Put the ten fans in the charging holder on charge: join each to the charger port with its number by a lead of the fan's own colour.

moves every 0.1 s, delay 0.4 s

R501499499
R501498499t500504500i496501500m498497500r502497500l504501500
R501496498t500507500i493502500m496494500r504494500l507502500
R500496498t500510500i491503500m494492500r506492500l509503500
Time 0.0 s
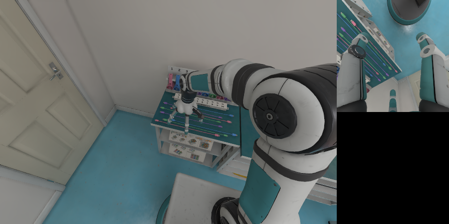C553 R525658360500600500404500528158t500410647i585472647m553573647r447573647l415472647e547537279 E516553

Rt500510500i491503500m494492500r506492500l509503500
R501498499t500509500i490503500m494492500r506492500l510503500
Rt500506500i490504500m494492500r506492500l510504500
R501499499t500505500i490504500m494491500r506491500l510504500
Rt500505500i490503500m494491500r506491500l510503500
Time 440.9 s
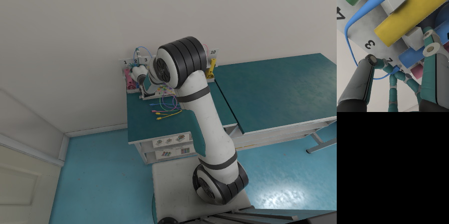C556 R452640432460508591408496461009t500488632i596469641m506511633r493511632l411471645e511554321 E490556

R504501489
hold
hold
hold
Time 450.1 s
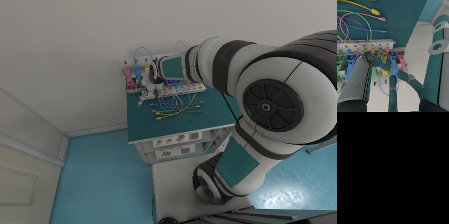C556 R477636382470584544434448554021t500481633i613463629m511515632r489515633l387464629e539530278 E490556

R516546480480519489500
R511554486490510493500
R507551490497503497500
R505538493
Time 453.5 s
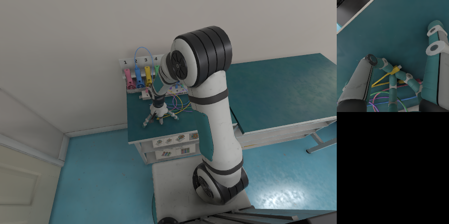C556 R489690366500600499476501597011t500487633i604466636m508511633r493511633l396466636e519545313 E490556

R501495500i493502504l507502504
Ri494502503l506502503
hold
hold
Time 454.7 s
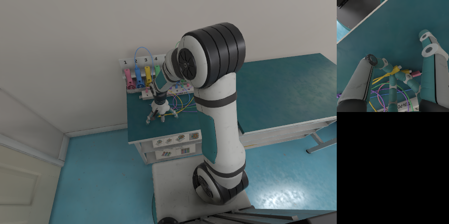C556 R492684366500600499476501597010t500487633i591471644m506512633r492511633l409471644e522542310 E490556

Rr499501500
Rt500499500i501500500m501501500
Rt500499499r500501499
Rt500497499m502503499r499502499
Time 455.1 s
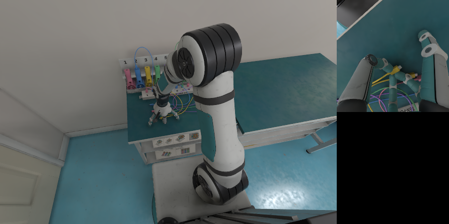C556 R494688366500600500475500597010t500487633i590471645m506512633r493511633l410471644e522543312 E490556

Rt500493499i507498496m505505499r496506499l492498495
R501500499i513496492m505504500r496505500l489497494
Rt500497500i516495489r497503500l479494485
Ri513496491l485495489
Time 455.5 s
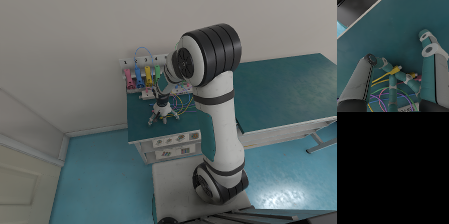C556 R494688366500600500476500597014t500485633i591470644m507513633r491513633l409470645e522544312 E490556

Ri509497494l490497492
Ri506498496l496498496
R501497499i504499497l498499498
R501494499t500502500m500498500r501499500
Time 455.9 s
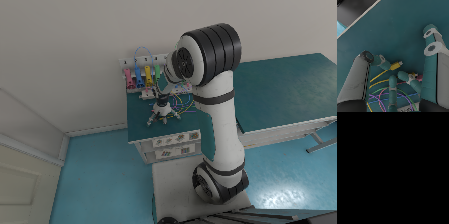C556 R494688366500600500475500597026t500479632i602467638m512517632r488517633l398467638e522544312 E490556

R502490498t500501499m500499499r501499499
R503484498t500504498i499500501m498496498r503496498l503501503
R504477497t500499500i500500499m500500501r500499500l499500500
R505474495t500503499i499500501m498498499r501498499l502501501
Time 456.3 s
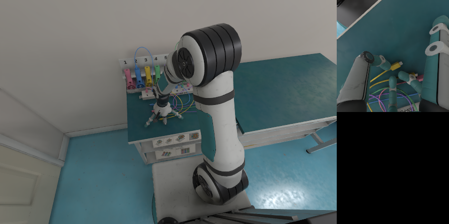C556 R494688366499600500476500597026t500479632i612464630m512517632r487517633l388464630e522543312 E490556

R505478495t500500501i501500499m500500501r500500501l499500499
R504484497t500501500m499499499r501499500
R502492499t500503498i499500501m498497498r503497498l500499500
Rt500499501i503499497m500500501r500500501l496499496
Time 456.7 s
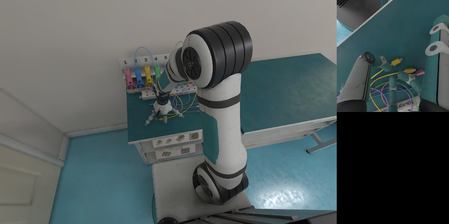C556 R495681365499600500476500597021t500482631i612464630m511515632r489515631l388464630e525540307 E490556

R501499499i503499497r499501501
Ri503499497
R501499499
Rl498499498
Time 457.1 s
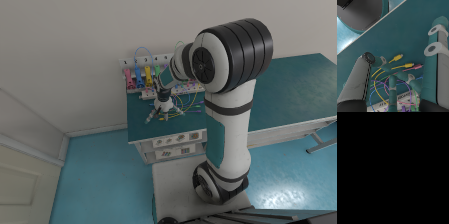C556 R496674364499600500476500597018t500483631i610464632m510514631r490514631l390464632e528537302 E490556

hold
Rl497498497
R501500499l497499497
R499506500500501500500
R496514501500503499500l499500499
R494522502500505499500
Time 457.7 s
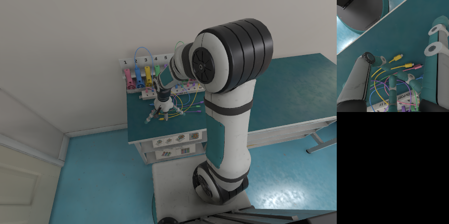C556 R496674364499600500475500597021t500481632i611464631m511515633r489515632l390464632e528537302 E490556

R494526502500505500500
R496523501500504501500
R499518500
R501513499
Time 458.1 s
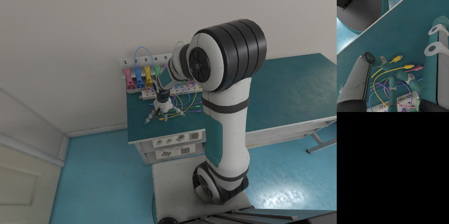C556 R495678365500600500478500597021t500481633i611464631m511515633r489515632l387463629e526539305 E490556

R501509499501500500500t500502500m499498500r501499500
R501505499t500505500m497496500r503496500
R501503499m497496500
Rt500505500m497496500r503496500
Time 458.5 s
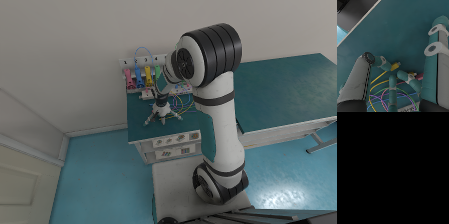C556 R493688365500600499483501599021t500481633i611464631m511515633r489515632l387463629e522543312 E490556

Rt500499500m499500500r500500501
Rt500502499i501500499m498498499r501498499l501500501
Rt500505497i498500501m497496497r503497497l505502504
Rt500507497i495502504m496496497r503496497l506502505
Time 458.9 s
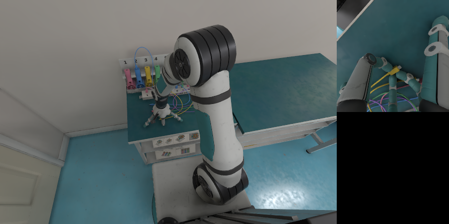C556 R493691365500600500483500599014t500485632i611464631m509512632r491512632l387463629e521545314 E490556

R501501499i494502505l506502505
R501499499t500505497i494502505l506502505
R502496499i494502505m497495497l506502505
R502490499
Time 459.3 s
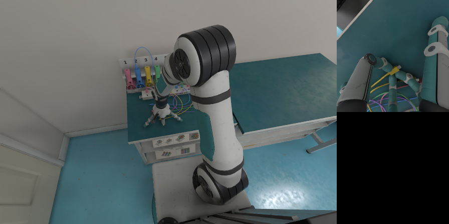C556 R493691366500600500483500599012t500486632i610464632m508511632r492511632l388464630e521545314 E490556

R501485499t500505496i495501503l506502504
R501482499i497501502l506502504
R501483500l506502504
R501489500i496501502l507502504
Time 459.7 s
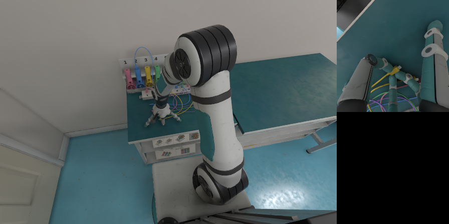C556 R493690365500600500483500599011t500487632i605466636m507512633r492512632l394466635e521544313 E490556

Rr503495497l507502504
hold
R501499499i496501502l505501502
Ri496502502
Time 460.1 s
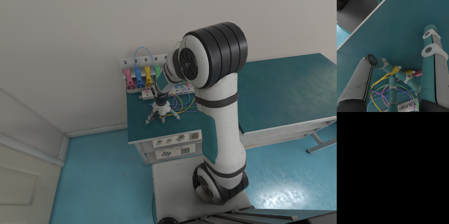C556 R493683365500600500483500599011t500487632i600468640m507511633r492512632l401468640e523541309 E490556

hold
Ri496501502l501501501
hold
R501497499500499500500t500506495m497494495r504494495l499500500
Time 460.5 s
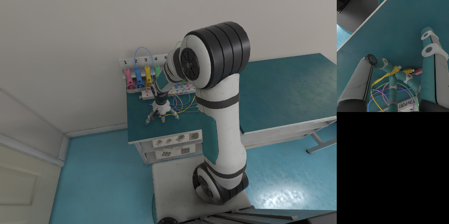C556 R493683365500600500483500599011t500487632i594469643m507511633r492511633l409470644e523541308 E490556

R503485499503495501500t500510493i501500500m495491493r506492493
R505471500507490503500t500511492i500501500m494490492r506490492
R508456500511485504500
R512448501514481503500i499500500r506490491l501500500
R523450506515480501500i499500500
R535458513515480499500
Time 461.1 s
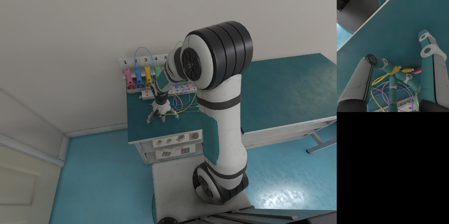C556 R494680365500600502480498598010t500487632i590470645m507511633r492511633l410471645e525539305 E490556

R544469518514482496500
R549479521513485493500
R551486523512487491500
R553490523510488489500
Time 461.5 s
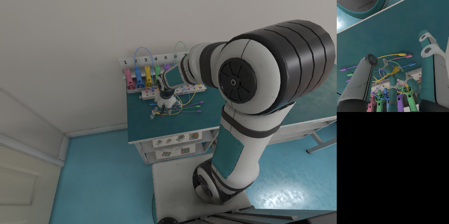C556 R499660367492598520455478587010t500487632i590471645m507511633r493511633l411471645e536531285 E490556

R554491524509488488500
R554491525509488487500
R553491524509488486500
R553491524509488484500
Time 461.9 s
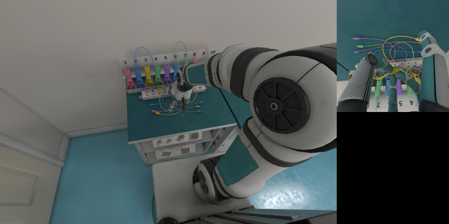C556 R519649377493592538433468567010t500487632i589471645m507511633r493511633l411471645e542530274 E490556

R553492526512487483500
R550493528515485482500
R545493526516486481500
R540494524517487482500
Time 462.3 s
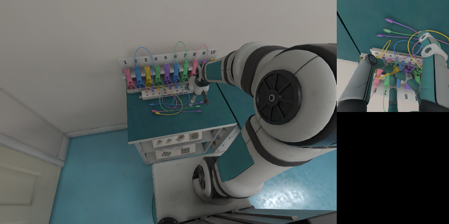C556 R542645388502587549417474549010t500487632i589471645m507511633r493511633l411471645e543530275 E490556

R538495525519486484500
R539495530522484486500
R537496536525482489500
R528499539524481496500
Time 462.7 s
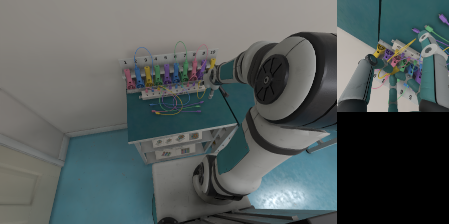C556 R563641400511573567404491526010t500487632i589471645m507511633r493511633l411471645e545530280 E490556

R519502540522480502500
R512503541520480506500
R503506545517481509500
R495508546514483510500
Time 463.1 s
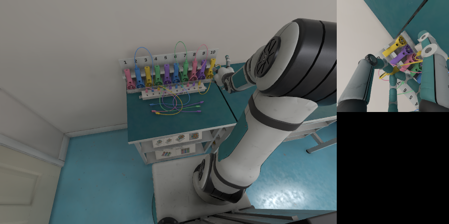C556 R579638414505546589400508501010t500487632i589471645m507511633r493511633l411471645e552534294 E490556

R492507538509489507500
R493505527
R494502514501499501500
hold
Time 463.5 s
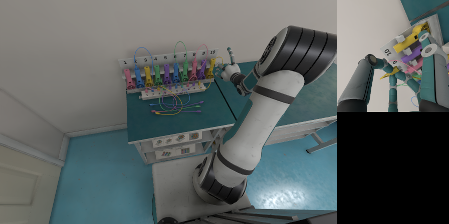C556 R584638433475518595404505474010t500487632i589471645m507511633r493511632l411471645e568548317 E490556

hold
Rt500510493m494490491r506489490
hold
hold
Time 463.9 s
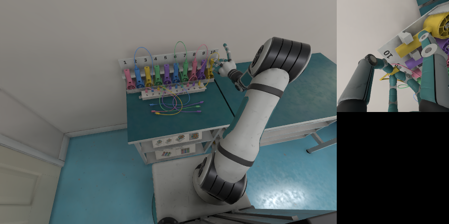C556 R581640445465509593406502465010t500487632i589471645m507511633r493511632l411471645e572558327 E490556

hold
hold
hold
hold
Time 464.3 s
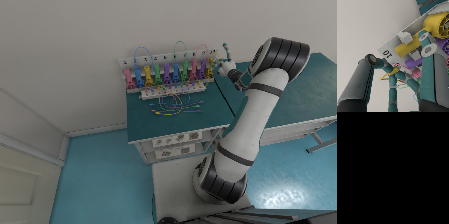C556 R581640445465509593406502465010t500487632i589471645m507511633r493511632l411471645e572558327 E490556

hold
R497499508503500502500
R495500517504501504500
R494501522503501502500
R495501522
R497501518
R497501513
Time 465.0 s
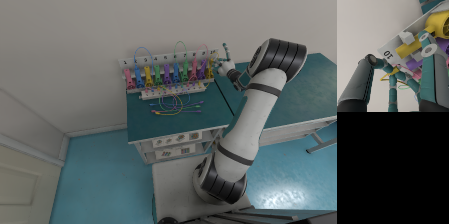C556 R580640448465506594406501465010t500487632i589471645m507511633r493511632l411471645e572559329 E490556

R498501507
R499501503
R499502502t500509494
hold
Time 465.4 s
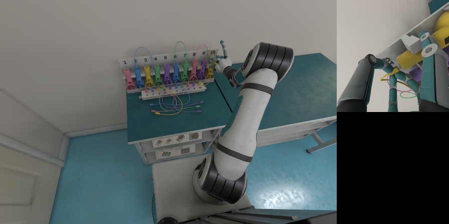C556 R578642457466504594406500465010t500487632i590471644m507511633r493511632l411471645e572565334 E490556

R499502500
R500502499
hold
Rm496489492r507489489
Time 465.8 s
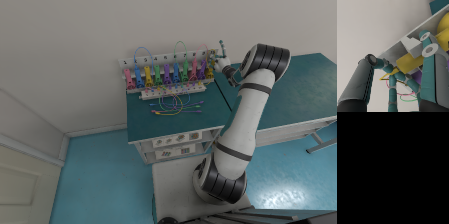C556 R578642459466504594406500466010t500487632i591471644m506511632r492511632l411471645e571566335 E490556

hold
hold
R499503498t500511493m496488491r508488488
R499504498
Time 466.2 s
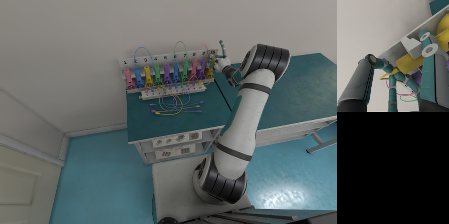C556 R578643459466504594406501466010t500487632i591471644m506511632r492511632l411471645e572567336 E490556

R499505498
R499505498
R499506497t500513490m494489491r508490490
hold
R500506498
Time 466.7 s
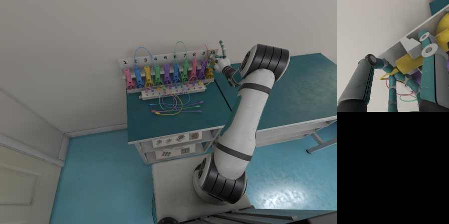C556 R578643459466503594406501466009t500487632i590471645m505511632r492511632l411471645e572567336 E490556

R499506498
R499506498
hold
R499506497
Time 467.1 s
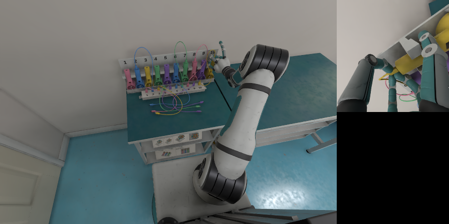C556 R578643459466503594406501466009t500488631i590471645m504511632r491511633l411471645e572567336 E490556

hold
R499506498
R499507498
hold
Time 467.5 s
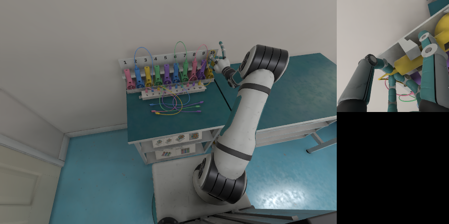C556 R578644459466503594406501466009t500488631i590471645m503511632r491511633l411471645e572567336 E490556

hold
hold
hold
R498502498
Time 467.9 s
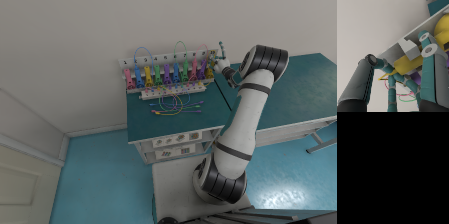C556 R578644459466503594406501466009t500488631i590471645m503511632r490510633l411471645e572568337 E490556

R499498498m496489491
R499497498t500507494i506498497m499494494r506494493l494498497
R499497498t500496499i513496492m505502498r499502498l484495491
R499497498t500489502i518494489m509508500r495508500l483495489
Rt500488502i514495491m510509501r494509501l482495487
R500497497i510496492
R501496495t500497500i506498494m505504502
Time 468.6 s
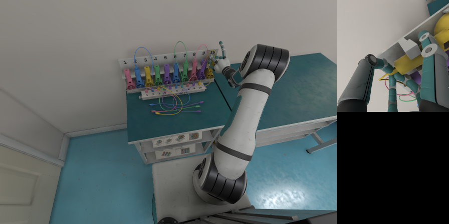C556 R578644458466504594406500466009t500488631i591471644m504512632r491511632l410470645e572567335 E490556

R502492491r499501500l498499498
R502487486i504499496m500500501
R503479479m499499500
R505472474
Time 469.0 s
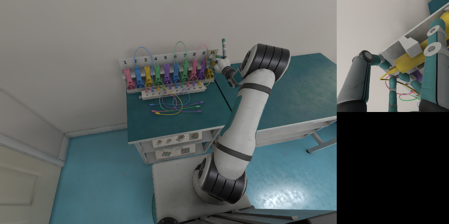C556 R578643458466504594406501466031t500476633i609464633m513519632r487519632l389464631e571566335 E490556

R506465470
R506462468
R505464469
R505471473
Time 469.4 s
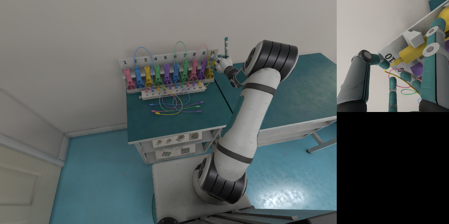C556 R579638452466504594406501466033t500475633i609465633m515520633r486520632l387463629e571560330 E490556

R503483484
hold
hold
hold
